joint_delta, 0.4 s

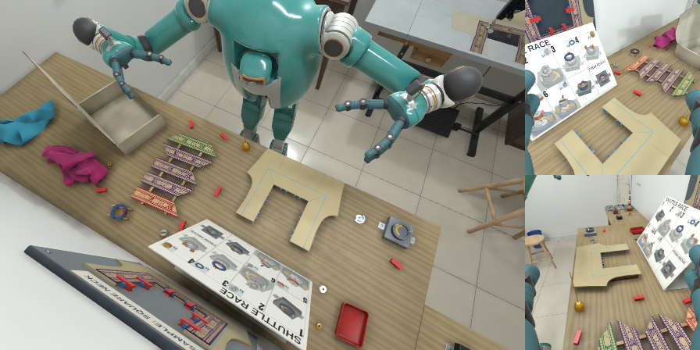R joints 28 53 23 116 122 -76 55, 399 -222 352, 24 96 -16, 97 -24 1, 126, tips 0 -75 146, 12 74 147, -12 74 147. L joints 7 70 48 112 121 -74 60, 393 367 396, 61 -73 -31, -78 -62 -7, 126, tips 0 75 145, 12 -74 147, -12 -74 147. Torso joints 470. Base. Camera 775 287 858, -38 -15 -91, -38 93 0

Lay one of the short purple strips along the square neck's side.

R500500500499500500500500 L506503477511496511499498t500492500i500508500m500508500 B500500500
